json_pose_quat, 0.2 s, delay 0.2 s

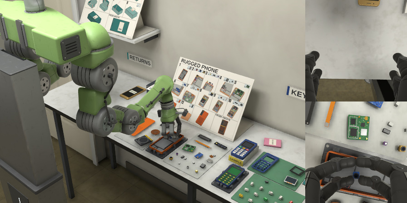R 506 -171 41, -2 -22 -97, -95 -31 9, 0, tips 18 -7 130, 18 7 130, -18 11 132, -18 -12 132. L 532 357 164, 0 0 -100, 0 -100 0, 126, tips 18 74 147, 18 -74 147, -18 -74 147, -18 74 147. Base. Camera -617 -1088 1077, 63 59 -50, 66 -75 -3
{"right": {"position": [0.506, -0.171, 0.041], "rotation": [0.096, 0.807, -0.580, 0.059], "gripper": 0.000, "thumb": [0.018, -0.007, 0.130], "index": [0.018, 0.007, 0.130], "middle": [-0.018, 0.011, 0.132], "ring": [-0.018, -0.012, 0.132]}, "left": {"position": [0.532, 0.357, 0.164], "rotation": [0.000, -1.000, 0.000, 0.001], "gripper": 0.126, "thumb": [0.018, 0.074, 0.147], "index": [0.018, -0.074, 0.147], "middle": [-0.018, -0.074, 0.147], "ring": [-0.018, 0.074, 0.147]}, "base": [0.000, 0.000, 0.000]}

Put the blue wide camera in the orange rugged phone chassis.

{"right": {"position": [0.525, -0.139, 0.034], "rotation": [0.099, 0.718, -0.685, 0.069], "thumb": [0.018, -0.006, 0.129], "index": [0.018, 0.006, 0.130], "middle": [-0.018, 0.006, 0.129], "ring": [-0.018, -0.006, 0.129]}}
